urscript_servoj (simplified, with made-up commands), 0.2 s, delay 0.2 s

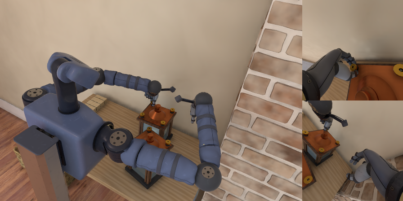R joints 106 86 -86 115 92 -68 11, 477 -366 1203, 5 2 -100, 94 34 6, 37, tips 15 21 125, 23 72 125, 6 73 125, -10 40 66, -21 39 59. L joints 89 -7 -93 65 52 -98 105, 614 -72 1073, 5 3 -100, -83 -56 -6, 22, tips 16 -28 125, 23 -65 126, 6 -66 126, -10 -40 66, -21 -39 60. Torso joints 783. Base. Camera -450 -606 1994, 71 36 -61, 51 -86 7
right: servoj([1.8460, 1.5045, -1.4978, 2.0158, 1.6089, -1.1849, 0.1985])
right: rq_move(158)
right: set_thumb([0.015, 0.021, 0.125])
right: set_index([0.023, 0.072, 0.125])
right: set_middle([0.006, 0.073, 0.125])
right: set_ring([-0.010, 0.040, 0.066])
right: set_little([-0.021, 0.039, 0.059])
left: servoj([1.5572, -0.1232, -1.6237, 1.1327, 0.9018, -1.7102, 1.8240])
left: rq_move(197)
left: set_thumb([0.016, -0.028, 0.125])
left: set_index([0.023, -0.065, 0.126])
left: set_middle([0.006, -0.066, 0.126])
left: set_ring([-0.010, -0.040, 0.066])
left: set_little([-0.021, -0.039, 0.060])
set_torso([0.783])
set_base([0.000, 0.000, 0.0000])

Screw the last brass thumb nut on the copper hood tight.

right: servoj([1.8454, 1.5036, -1.4982, 2.0156, 1.6080, -1.1843, 0.1991])
right: set_thumb([0.015, 0.020, 0.125])
right: set_index([0.023, 0.073, 0.125])
left: servoj([1.5611, 0.1302, -1.6243, 1.4288, 0.8975, -1.2974, 1.3252])
left: rq_move(250)
left: set_thumb([0.017, -0.051, 0.116])
left: set_index([0.022, -0.053, 0.121])
left: set_middle([0.005, -0.055, 0.120])
left: set_ring([-0.010, -0.040, 0.062])
left: set_little([-0.020, -0.039, 0.056])
set_base([0.000, 0.000, -0.0001])
